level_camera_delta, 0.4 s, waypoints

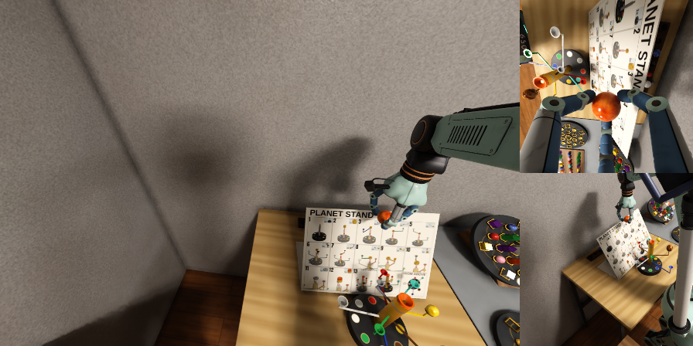R 352 420 340, -3 100 -1, 51 2 86, 37, tips 0 -26 147, 23 13 147, -22 13 146. Base. Camera 733, 0 61 79, 100 0 0

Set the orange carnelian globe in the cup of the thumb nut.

R499529337491511504486t500506498i494496498m505497498 B500500500
